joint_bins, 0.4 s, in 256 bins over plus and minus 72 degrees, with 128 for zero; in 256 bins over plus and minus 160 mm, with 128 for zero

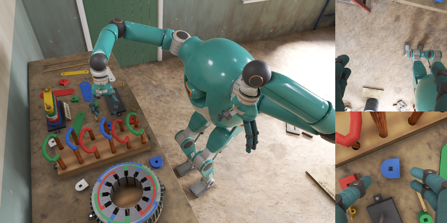R joints 120 66 -82 97 -77 74 -95, 563 -125 102, 11 21 -97, 88 -47 0, 61, tips 0 -40 146, 12 39 147, -12 39 147. L joints 128 121 -56 130 -47 114 -41, 269 357 271, 0 0 -100, 0 -100 0, 126, tips 0 75 145, 12 -74 147, -12 -74 147. Torso joints 371. Base. Camera 739 649 846, -40 -59 -70, -85 53 3

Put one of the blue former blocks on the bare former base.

123 131 124 133 124 115 128 124 128 128 128 128 128 128 128 128 128 128 128 128 128 128 128 128 255 128 128 128 128 128 128 128 128 128 128 128 128 128
